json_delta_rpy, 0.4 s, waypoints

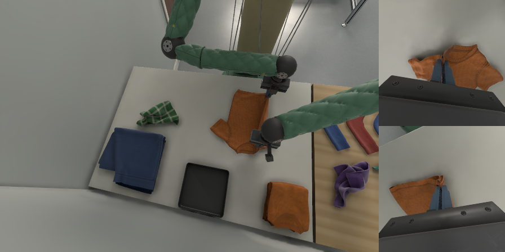R 518 52 53, 0 -1 -100, 9 100 -1, 3. L 786 28 51, -1 -2 -100, -9 -100 2, 5. Base. Camera 1038 -136 881, -32 -19 -93, -21 97 -13

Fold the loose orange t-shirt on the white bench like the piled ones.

{"right": {"position": {"x": -1.4, "y": -24.2, "z": 27.2}, "rotation": {"roll": -4.3, "pitch": 0.6, "yaw": 0.0}, "grip": 0.00}, "left": {"position": {"x": -1.9, "y": -24.0, "z": 27.2}, "rotation": {"roll": -4.0, "pitch": 0.4, "yaw": 0.0}, "grip": 0.00}}
